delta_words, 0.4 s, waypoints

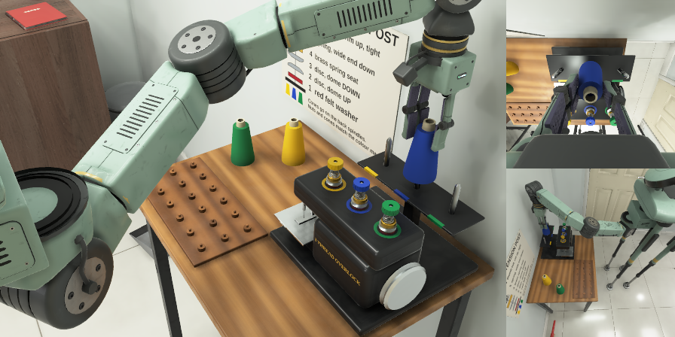R 269 477 732, 0 100 0, 50 0 -86, 40. Base. Camera 715, -2 59 80, 100 3 0

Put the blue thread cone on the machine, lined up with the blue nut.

R down 28 tipaway 0 close 7 B500500500
